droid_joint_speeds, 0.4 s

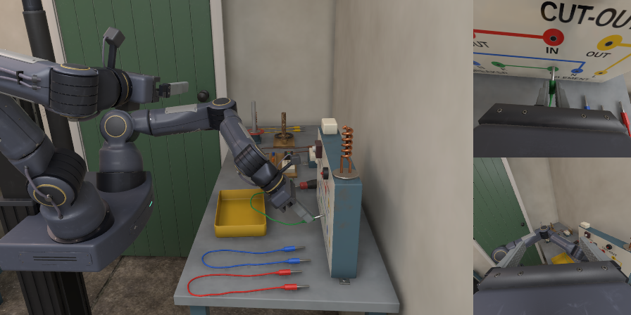R joints -7 -17 -28 109 56 87 86, 329 -204 486, 32 94 -13, 94 -33 -12, 110. L joints 7 84 60 79 53 -69 80, 650 -40 80, 67 -1 -74, -2 -100 0, 12. Torso joints 543. Base. Camera 574 -1003 625, -11 93 -36, 99 9 -5

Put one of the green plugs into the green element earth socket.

[0.00, -0.01, 0.00, 0.00, 0.00, 0.00, 0.00, 0.00, 0.01, -0.02, 0.05, 0.02, 0.19, -0.06, -0.08, 1.00, 0.000, 0.000, 0.000, 0.000]
